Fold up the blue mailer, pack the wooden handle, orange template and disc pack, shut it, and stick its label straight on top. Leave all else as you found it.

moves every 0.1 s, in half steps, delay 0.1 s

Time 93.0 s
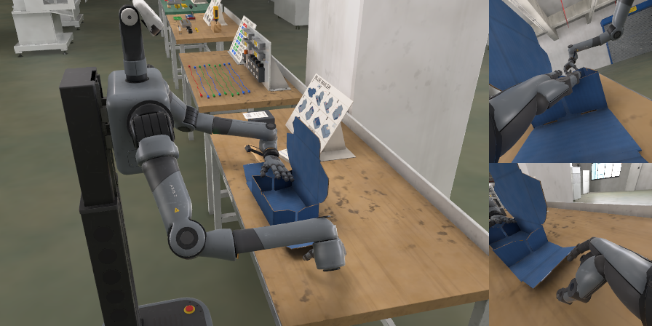C528 R548714514461574555582501557041t517507623i527585625m506544575r487540567e460667473 L520720623487579440461552576048t571413586i534354592m506343597r478352592e438667669

R504502500e505540564
Re507532558 Lr500503504
hold
Lt504505503
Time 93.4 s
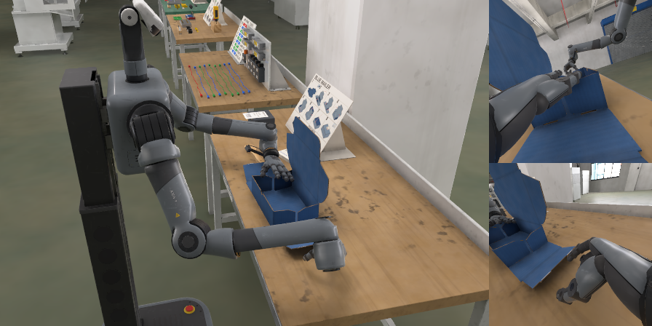C528 R548713514461574555583501556041t517507623i527585625m506544575r487540567e461676486 L520720623487579440461552576048t572413586i534354592m506343597r478352593e438667669

R502502502 Lr500502503
hold
hold
Lt504506502
R506512502
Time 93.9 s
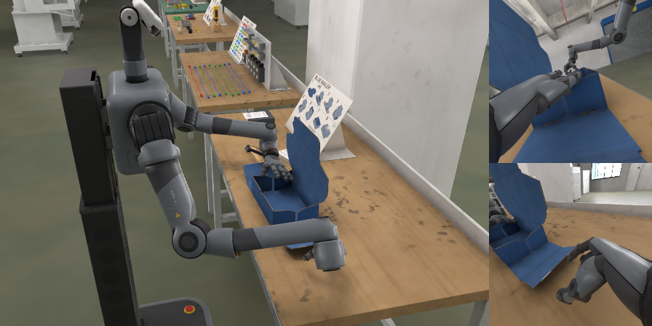C528 R548713514461574555582501557041t517507623i527585625m506544575r487540567e461676486 L520720623487579440461552576049t572414587i534354592m506343597r478352593e438667669

R508532502500498500500 Lt504506502
R508540514500498504500 Lt504505502
R499528538500498508500
R493512546502502504500 Lt503505502
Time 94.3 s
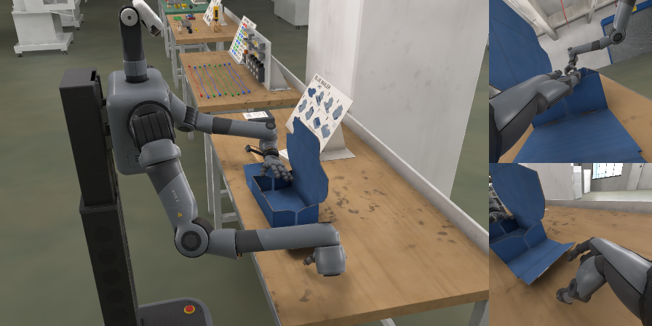C528 R548719515460573555582502558041t517507623i527585625m506544575r487540567e463676488 L521720623487579440461552576048t571413586i534354592m506343597r478352593e438667669

R491500536508508492500
R491494524512512480500 Lt503504503
R494492518515512476500 Lt507507504
R494492518515510476500
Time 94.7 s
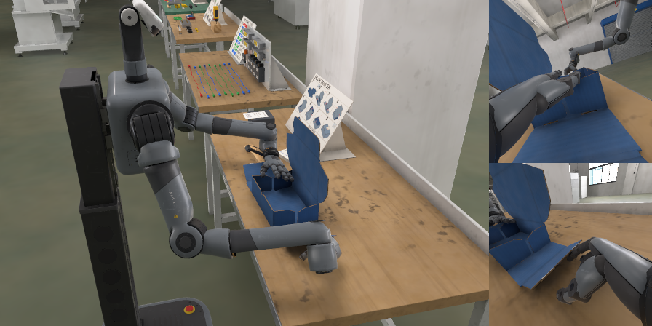C528 R546719523466572560584495554041t517507623i527585625m506544575r487540567e456680491 L520720623487579440461552576048t570413585i534354592m506343597r478352593e438667669

R494492518515510476500 Lt504505502
R494490520513512474500e455518535 Lr500502502
R491488524509512474500 Lt502504502
R491486528507512474500 Lt503504502r500502502
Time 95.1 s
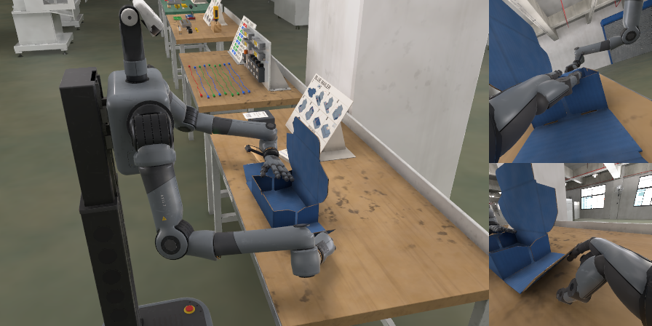C528 R545717527485570570585473545041t517507623i527585625m506544575r487540567e446684497 L521720623487579440461552576048t571413586i534354592m506343597r478352593e438667669

R491486530507512474500e450508513
R491486530507512474500e448502501 Lt503503502r500500499
R491486530507512474500e450500501 Lr500500498
R491488530507514476500e452500505 Lr500500498
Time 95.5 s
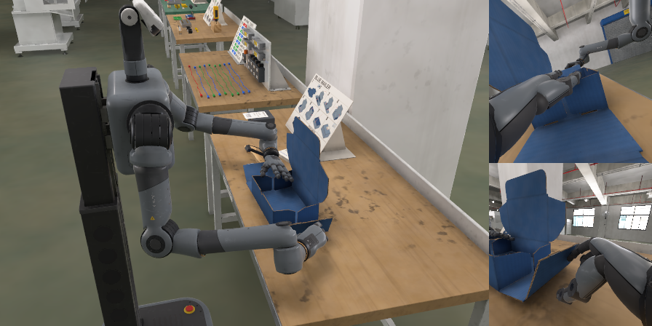C528 R543713532506568573582454535041t517507623i527585625m506544575r487540567e435686500 L521720623487579440461552576049t571414586i534354592m506343597r478354595e438667669

R491490532502516480500e452498505 Lr500499497
R491492534500516482500e454496505 Lr500499496
R491494534500516482500i500500499e456494505 Lr500498495
R491496536498518488500e456492501
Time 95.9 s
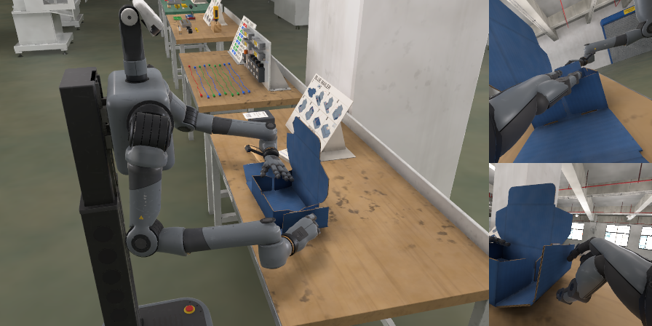C528 R542710538526564573577441525041t517507623i527585625m506544575r487540567e425685501 L521720623488579440461552576048t571413586i534354592m506343597r478352592e438667669

R491494536494520498500e458490493 Lr500501500
R489492538490522506500i500499500e462490495 Lr500502503
R491488540490522508500e466494517 Lt504505502
R493486538490514502500t500498500i500500501e476498519 Lr500502504
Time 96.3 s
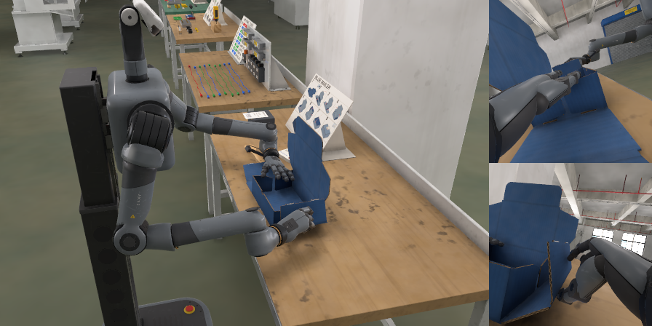C528 R540708545539565565578439515041t516507623i527586624m506544575r487540567e416683501 L520721623486579440461552576047t570412586i534354592m506343597r478351589e438667669

R495484536490500494500e494496486 Lr500503505
R495486534490490490500t501496500i500502501e509494462 Lt505506502r500504507
R495488532490488488500t501497500
R495490530490486490500i500503500 Lt505506502
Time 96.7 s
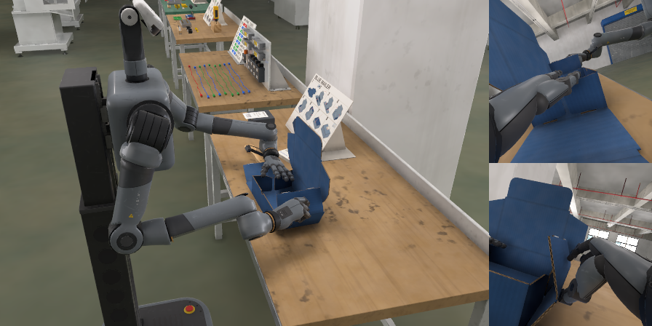C528 R538704552543568559576437517044t517505623i527587625m506544575r487540567e414682499 L520720623486579440461552576047t570412586i534354592m506343597r478352591e438667669

R497492528488482494500 Lt505505502r500502503
R499494526486478496500t500499500i500502500 Lt504504502
R500494522486478496500
R500496518490482496500 Lt504505503
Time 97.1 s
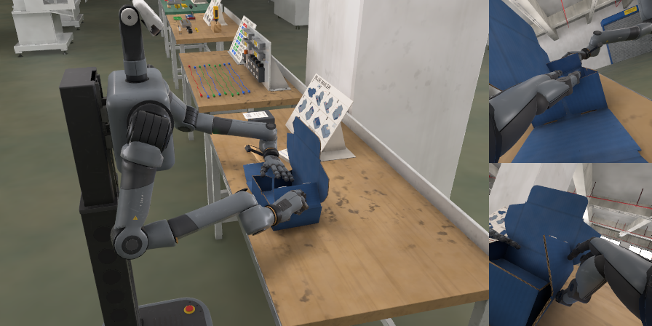C528 R537702557540570559568435532047t517503623i527590625m506544575r487540567e418682493 L520720623487579440461552576048t571413586i534354592m506343597r478352593e438667669

hold
R502502504t500503500i500498500
Rt500507500i499494500m500500498r500500498
Rt500511500i499490500m500500497r500500497
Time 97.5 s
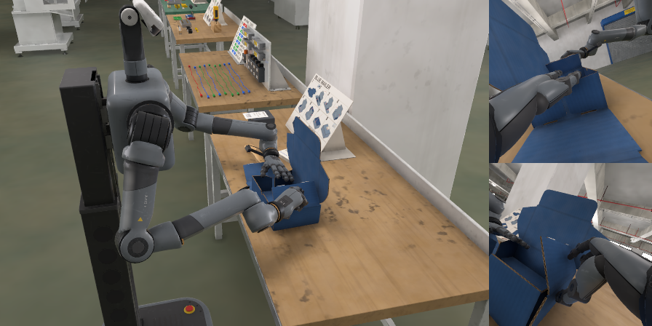C528 R536701559537572559564435540048t517503623i528591625m506544575r487540567e422681489 L520720623487579440461552576048t571413586i534354592m506343597r478352593e438667669

Rt500507500i499492500m500500497
Rt501502501i500496500m500500497r500500497
Rt501497500i500501500m500500497r500500497
R502502504498498500500m500500497
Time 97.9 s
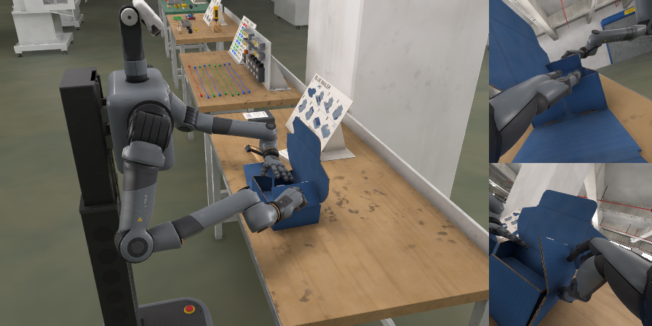C528 R536701559537572559564435540037t516511624i527584625m506544572r487540564e422681489 L520720623487579440461552576048t571413586i534354592m506343597r478352593e438667669

R502500510494492498500t500496500i500502500m500500499r500500499
R500498518490484496500t500497500i500502500m500500503r500500503
R500502520482482498500t500496500i500504500m500500506r500500505
R500506516476482501500t500499500i500501500
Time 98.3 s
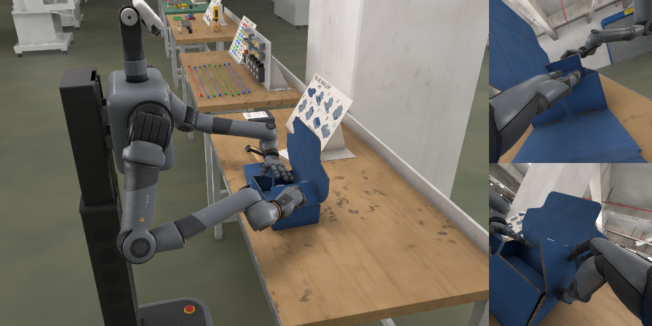C528 R536701561535574558560435546042t516507624i527586625m506544570r487540562e425680486 L520720623487579440461552576048t571413586i534354592m506343597r478352593e438667669

R500508514472482503500
R500508514470480501500t501503500i500497500
R502508512474480499500t501513500i499487500m500500498r500500498
R502508508482482500500t501523498i498477498m500500497r500500497
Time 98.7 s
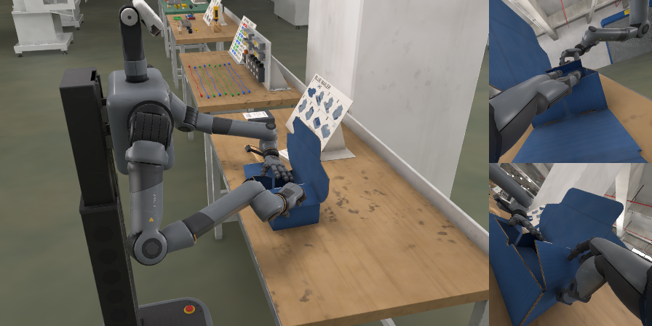C528 R535702563527584547553446566044t517506624i527588625m506544575r487540566e432680484 L520720623487579440461552576048t571413586i534354592m506343597r478352593e438667669

R500508508484484500500t501525497i498474496 Lr500503504
R500508510484486498500t502517498i499484497m500500497r500500498e524496497
R500508512482488498500t503508499i500497499m500500499 L494524502
R500508512480488498500t502501500i501506501m500500502r500500502 Lr500503504
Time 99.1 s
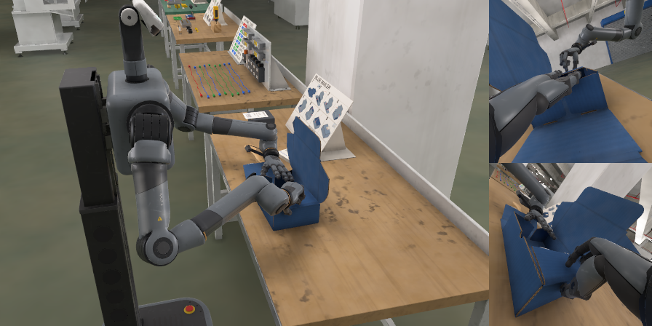C528 R534703563523589538543455578020t515519623i525567623m506544572r487540563e439678480 L520720623487579440461552576048t571413586i534354592m506343597r478353593e438667669

R500512514476486497500t501493501i501513502m500500504r500500504
R498514514476484497500t502497501i501508502 L494524504
R498514510480484498500t502495500i501508501
R500510506484484496500i500504500
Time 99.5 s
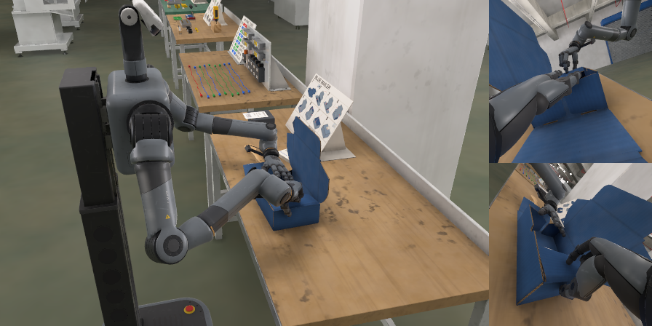C528 R533705565522594525533468589030t515515624i526578625m506544574r487540566e446676479 L520720623487579440461552576048t571413586i534354592m506343597r478353594e438667669

R500508504486484496500t502498500 L494524500
R500508504486484496500t501501500i500499500
R500510502482488494500t500506500i499495500
R498514500478492492500t501517498i499484498m500500497r500500497
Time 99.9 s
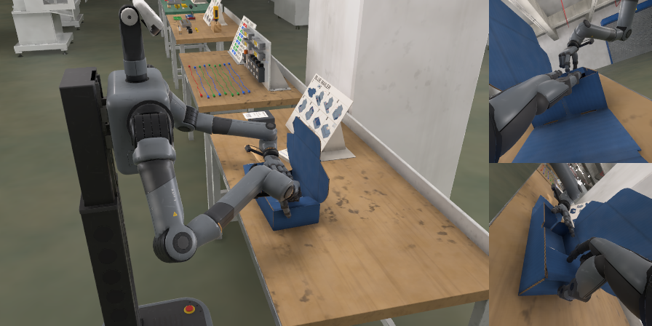C528 R532706565523596518521478595034t517512624i527582625m506544575r487540567e451674478 L520720623487579440461552576048t571413586i534354592m506343597r478353594e438667669

R496514500476490489500t502527494i498474494
R494514500476486487500t502521496i499480496m500500497r500500497
R494512500480488490500t503522495i499484496m500500497r500500497
R496508502484490494500t503521495i499488497m500500497r500500497
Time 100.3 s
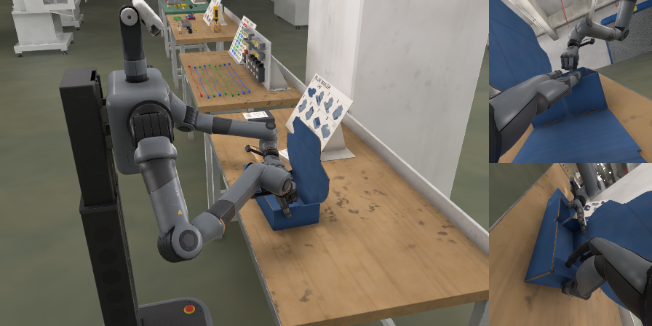C528 R531709564530595503512493599013t516525622i525565622m506544572r487540564e454673477 L520720623487579440461552576048t571413586i534354592m506343597r478354594e438667669

R494510502486490496500t503521494i499487496m500500497r500500497
R494510502486488496500t504522494i499486496m500500497
R494508504488492498500t505522493i499486495m500500497r500501498
R496508504492498500500t506523493i499486495
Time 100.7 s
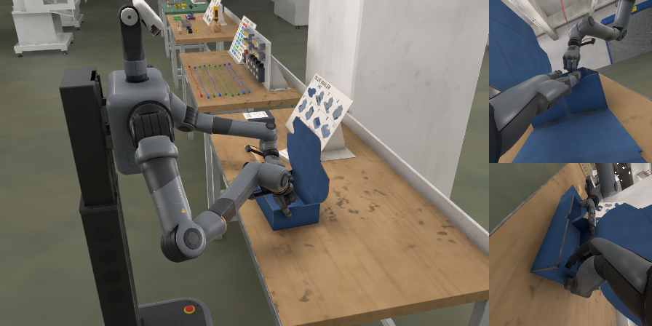C528 R531709562535593495504504600003t514532621i525559622m506544568r487541561e457671476 L521720623487579440461552576048t571413586i534354592m506343597r478354594e438667669

R498510502492500502500t506524492i499483494 Lt503504502
R498510500492502502500t506525491i498482493m500500499r500501499
R498510498t506526490i498480492 Lr500502502
Rt506525490m500501498r500501498
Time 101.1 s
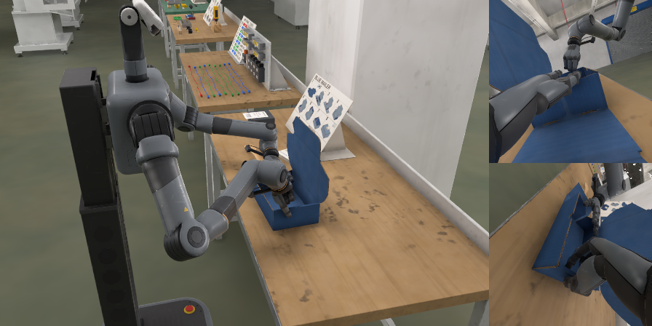C528 R530709562536593490504510599003t514533622i525560623m506544566r487542559e458671476 L520720623487579440461552576048t571413586i534354592m506343597r478354594e438667669

Rt506521492i498483493
Rt506518494i499486495m500501498
Rt506514496i499490497r500500499 L494520500r500502503
Rt505513496i499491497 L494494500
Rt505512497i499492498 L494464502r500503504
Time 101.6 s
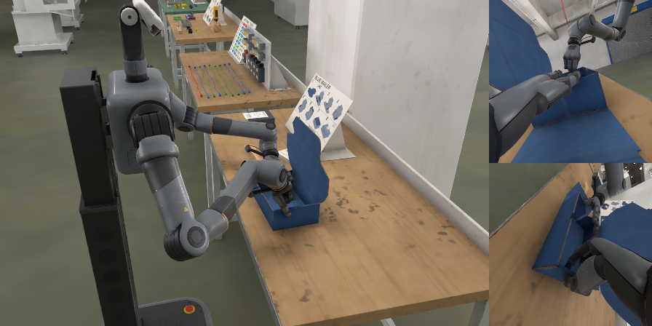C528 R530709562536593489504510599004t515533622i525561623m506545564r486543557e458671476 L520720623487579440461552576048t571413586i534354592m506343597r478354594e438667669

Ri500493498 L498436500r500501502
Rt505514496i499493498 L500424498t499498499r500497497
L500424498t498497498r500497496e489478528
Rt505513496 L500428500t497496498r500497496
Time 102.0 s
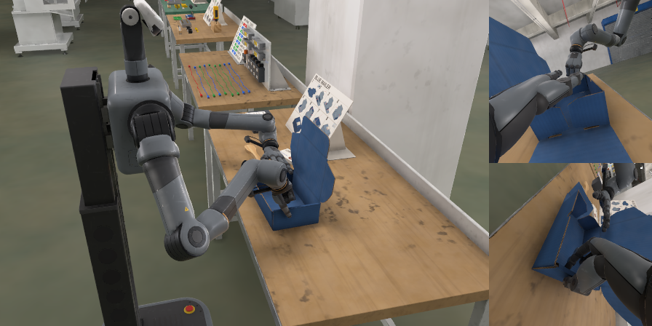C528 R530709562536593489504510599004t515532623i525561623m506545564r486543557e458671476 L519708623485579440460551576052t574417588i534354592m506343597r478355597e434665674

L500454500t498498499
L500484500
hold
hold
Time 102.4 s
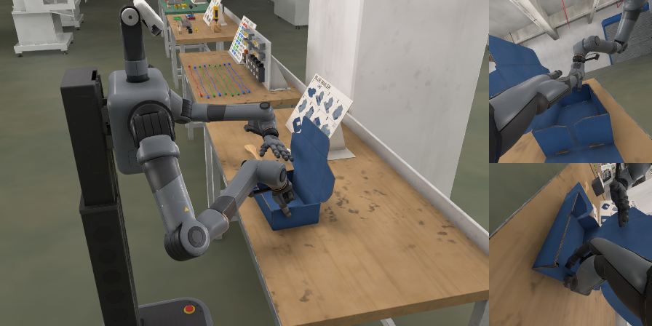C528 R530709562536593489504510599004t515533623i525561623m506545564r486543557e458671476 L519698623485579440460551576048t571413586i534354592m506343597r478353593e433662678

hold
hold
hold
L500502500
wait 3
Lt501502501i500501502m500501501
Rt505514496i499492498 Lt507517510i499509511m500517516r501506507
Lt499547528i497523522m500562528r504538525
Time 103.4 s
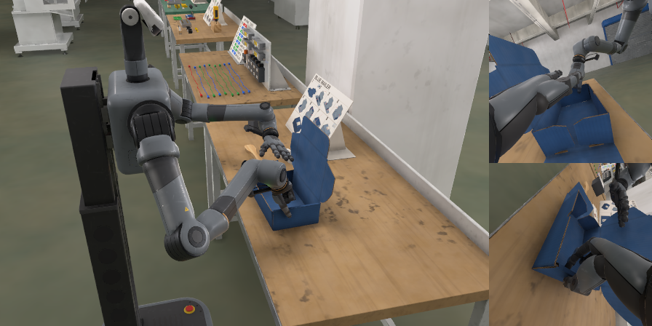C528 R530709562536593489504510599004t515533623i525561623m506545564r486543557e458671476 L519698623485579440460551576048t572414587i534355594m506344598r478353593e433662677

Lt471576537i496533526m500599503r508585516
Lt443580526i496532520m500591461r508598473
Lt449556510m500551451r505565450
Lt469530498i499509504m500514469r501524459
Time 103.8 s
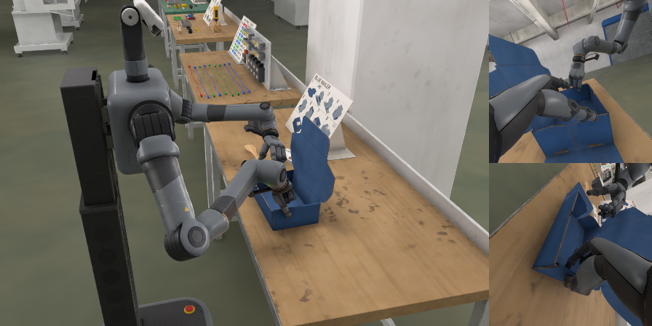C528 R530709562536593489504510599004t515533623i525561623m506545564r486543557e458671476 L519698623485579440460551576057t538494626i530390622m506451593r487451597e433662677

Lt488512496
Lt495505498m500501498r500501494
Lr500500496
hold
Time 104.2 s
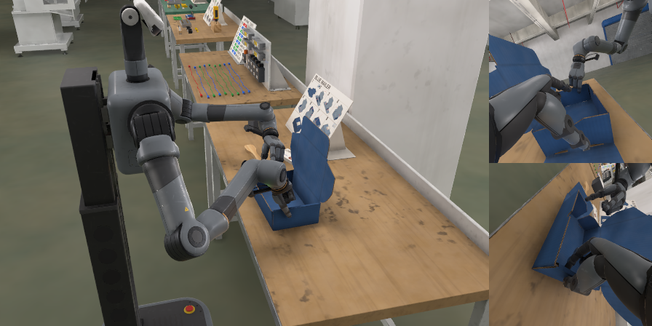C528 R530709562536593489504510599004t515533623i525561623m506545564r486543557e458671476 L519698623485579440460551576070t518512622i529394624m506456576r487460569e433662677

L502498494502498500500t499491502i500503501
L513494470512490498500t499485502i499508502
L523488447524482497500t500483501i499511501
R498512498 L527482435528478495500t500487500i499513500
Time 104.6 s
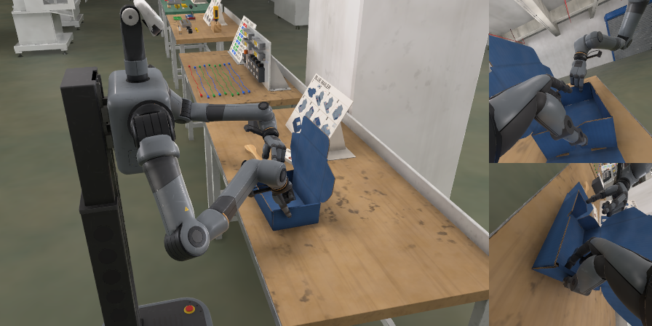C528 R530709562536593489504510599004t515532623i525561623m506545564r486543557e458671476 L521698619488582444456546577057t517502624i528400625m506456575r487460567e432662678

Rt505513496i499493498 L528480431528476493500t500495500i499510500
L528482431528476493500t500495500i499511500
L530482431528476493500t500489500i499506501m500500499r500500499
L530484431528476493500t500497500i500500499
